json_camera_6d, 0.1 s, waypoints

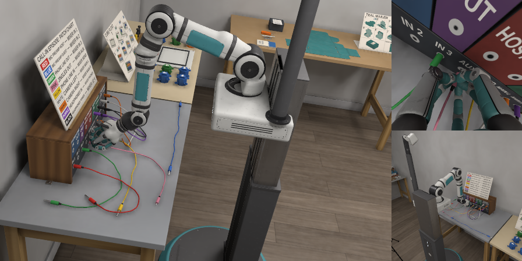R -434 49 1840, -83 43 36, 25 -29 92, 5, tips 0 -9 141, 8 -3 140, 5 7 140, -5 13 143, -11 -8 143. Camera 1169, 13 -83 -55
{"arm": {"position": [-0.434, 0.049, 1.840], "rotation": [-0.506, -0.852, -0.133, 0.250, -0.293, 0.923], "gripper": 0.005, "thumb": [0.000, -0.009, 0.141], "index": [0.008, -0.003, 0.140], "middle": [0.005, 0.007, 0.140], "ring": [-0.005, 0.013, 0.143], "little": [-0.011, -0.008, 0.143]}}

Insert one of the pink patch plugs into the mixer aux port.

{"arm": {"position": [-0.436, 0.048, 1.840], "rotation": [-0.507, -0.852, -0.133, 0.249, -0.292, 0.923], "gripper": 0.000, "thumb": [0.000, 0.001, 0.133], "index": [-0.009, 0.003, 0.126], "middle": [-0.005, -0.008, 0.126], "ring": [0.006, -0.009, 0.125], "little": [0.009, 0.005, 0.127]}}
